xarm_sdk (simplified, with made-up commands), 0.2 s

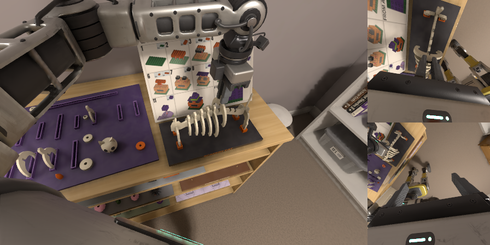R 316 -250 553, 0 0 -100, 0 -100 0, 110. L 462 12 182, 0 0 -100, -84 -55 1, 13. Base. Head 17 53. Camera 111 21 506, 58 17 -80, 29 -96 0
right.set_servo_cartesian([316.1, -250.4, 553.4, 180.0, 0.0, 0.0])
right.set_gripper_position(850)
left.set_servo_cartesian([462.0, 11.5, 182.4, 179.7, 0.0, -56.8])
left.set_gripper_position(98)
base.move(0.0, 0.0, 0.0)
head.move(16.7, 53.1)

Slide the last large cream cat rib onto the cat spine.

right.set_servo_cartesian([316.1, -250.5, 553.3, 180.0, 0.0, 0.0])
left.set_servo_cartesian([462.0, 12.3, 179.7, 179.7, -0.1, -56.8])
left.set_gripper_position(0)
